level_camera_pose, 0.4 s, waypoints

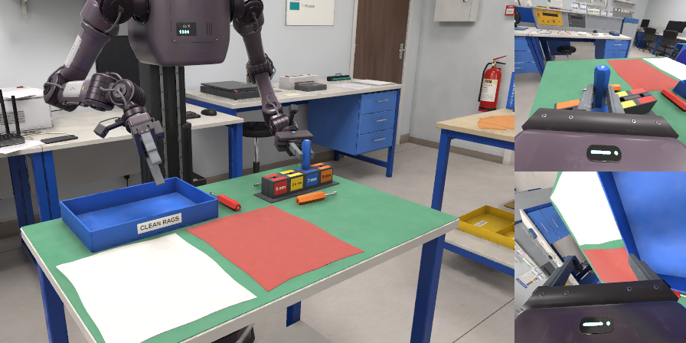R -222 315 987, 41 71 -57, -11 67 74, 105. L 144 365 1305, 29 20 -93, -95 0 -30, 24. Base. Camera 1264, 0 31 95, 100 -1 0
R445579497541571443489567574105 L536591576529520407405500470024 B500500500

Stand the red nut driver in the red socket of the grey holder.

R450582509538567436440570539053 L534585584529521407405500470044 B499500500
